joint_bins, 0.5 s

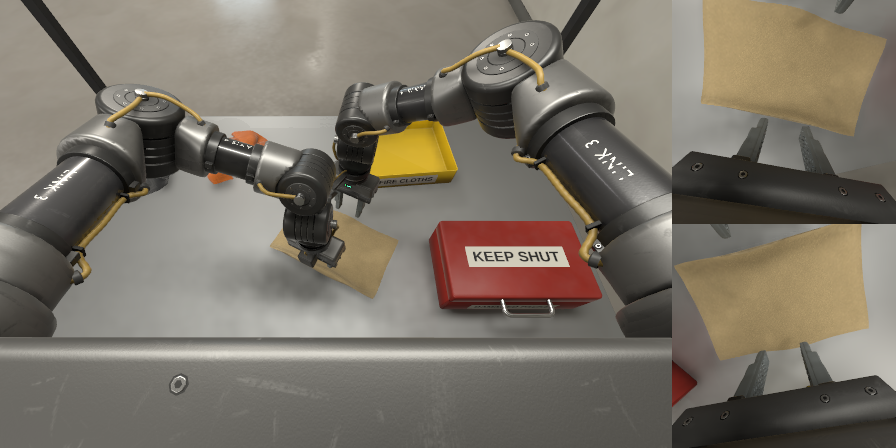R joints 85 -3 -126 70 -53 13 14, 526 -32 87, -9 5 -99, 46 89 0, 45. L joints 74 5 -109 106 -73 -27 162, 390 36 87, 10 -4 -99, -46 -89 0, 44. Torso joints 864. Base. Head 0 61. Camera 116 0 742, 48 0 -87, 0 -100 0

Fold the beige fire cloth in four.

108 118 124 98 130 126 112 110 114 127 123 98 145 126 100 110 128 128 128 128 128 128
